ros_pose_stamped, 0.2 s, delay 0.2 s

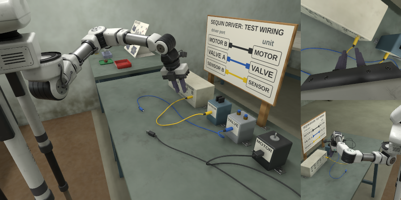R 755 -75 96, 31 -5 -95, 53 -82 21, 25. Base. Camera 312 -751 484, 35 81 -48, 90 -42 -6
pose: {position: {x: 0.7553, y: -0.0748, z: 0.0960}, orientation: {x: 0.944, y: 0.289, z: 0.142, w: 0.068}}
gripper: {position: 0.0251}
base: {forward: 0.0000, left: 0.0000, turn_left: 0.000}

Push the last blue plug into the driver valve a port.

pose: {position: {x: 0.7247, y: -0.0586, z: 0.0975}, orientation: {x: 0.775, y: 0.614, z: 0.100, w: 0.113}}
gripper: {position: 0.0281}
base: {forward: 0.0001, left: 0.0000, turn_left: 0.000}
